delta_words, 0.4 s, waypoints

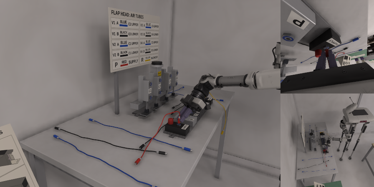R 195 378 857, -61 72 -33, 48 0 -88, 11. Base. Camera 1300, 0 28 96, 100 -1 0

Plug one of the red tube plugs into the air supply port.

R down 10 tipaway 0 close 10 B500500500
